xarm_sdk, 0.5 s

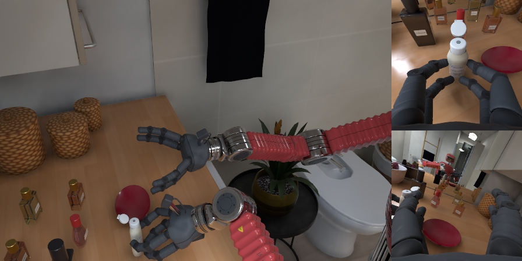R 711 310 1029, 69 72 7, 64 -65 40, 126, tips 18 -74 147, 18 74 147, -18 74 147, -18 -74 147. L 651 449 920, 79 28 -54, 32 -95 -1, 31, tips 18 24 147, 18 -22 146, -18 -12 143, -18 12 143. Camera 311 892 1612, 35 -74 -58, -90 -43 0
right.set_servo_cartesian([710.6, 309.9, 1029.5, 79.5, -65.8, 145.9])
right.set_gripper_position(850)
right.move_thumb(18.4, -73.9, 146.6)
right.move_index(18.4, 73.7, 146.7)
right.move_middle(-18.4, 73.7, 146.7)
right.move_ring(-18.4, -73.8, 146.7)
left.set_servo_cartesian([651.4, 449.2, 919.7, -179.3, -57.2, 18.3])
left.set_gripper_position(206)
left.move_thumb(18.4, 24.3, 146.6)
left.move_index(18.4, -22.3, 146.5)
left.move_middle(-18.4, -12.2, 143.4)
left.move_ring(-18.4, 12.2, 143.4)

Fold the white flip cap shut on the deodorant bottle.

right.set_servo_cartesian([710.6, 310.0, 1029.4, 79.5, -65.8, 145.9])
right.move_thumb(18.4, -73.8, 146.7)
right.move_index(18.4, 73.6, 146.7)
right.move_middle(-18.4, 73.6, 146.7)
right.move_ring(-18.4, -73.6, 146.7)
left.set_servo_cartesian([649.2, 447.2, 922.6, -180.0, -57.2, 12.9])
left.set_gripper_position(106)
left.move_thumb(18.4, 16.7, 144.6)
left.move_index(18.4, -13.3, 143.5)
left.move_middle(-18.4, -13.9, 143.8)
left.move_ring(-18.4, 13.9, 143.8)
